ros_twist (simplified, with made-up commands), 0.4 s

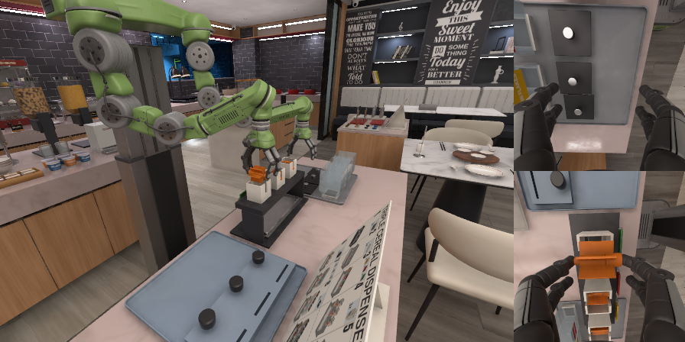R 472 24 242, -4 0 -100, -100 1 4, 61, tips 18 -41 146, 18 36 147, -18 50 147, -18 -51 147. L 437 504 149, 0 0 -100, -100 0 0, 118, tips 18 66 147, 18 -67 147, -18 -67 147, -18 67 147. Base. Camera 863 -608 559, -50 77 -39, 85 53 -3

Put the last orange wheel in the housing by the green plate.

right_twist: {linear: {x: -0.001, y: 0.000, z: -0.025}, angular: {x: 0.00, y: 0.00, z: 0.00}}
right_gripper: {position: 0.046}
right_thumb: {thumb_x: 0.000, thumb_y: 0.000, thumb_z: 0.000}
right_index: {index_x: 0.000, index_y: 0.000, index_z: 0.000}
right_middle: {middle_x: 0.000, middle_y: 0.000, middle_z: 0.000}
right_ring: {ring_x: 0.000, ring_y: 0.000, ring_z: 0.000}
left_twist: {linear: {x: 0.000, y: 0.000, z: 0.000}, angular: {x: 0.00, y: 0.00, z: 0.00}}
left_gripper: {position: 0.118}
left_thumb: {thumb_x: 0.000, thumb_y: 0.000, thumb_z: 0.000}
left_index: {index_x: 0.000, index_y: 0.000, index_z: 0.000}
left_middle: {middle_x: 0.000, middle_y: 0.000, middle_z: 0.000}
left_ring: {ring_x: 0.000, ring_y: 0.000, ring_z: 0.000}
cmd_vel: {linear: {x: 0.000, y: 0.000}, angular: {z: 0.000}}
